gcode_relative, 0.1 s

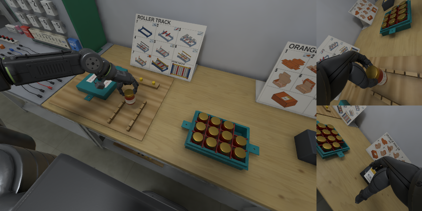R 355 -422 244, 0 0 -100, 97 25 0, 81, tips 13 -10 103, 18 89 104, 3 90 105, -11 90 102, -24 88 86. L 457 310 140, 0 0 -100, -70 71 0, 33, tips 13 -15 104, 20 -61 106, 6 -62 105, -8 -33 50, -18 -33 45. Base. Head 23 52. Camera 120 30 585, 57 24 -79, 39 -92 0

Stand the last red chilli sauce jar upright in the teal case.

T2 G91 G1 X1.7 Y-23.5 Z0.5 A0.0 B0.0 C0.0 S18.5
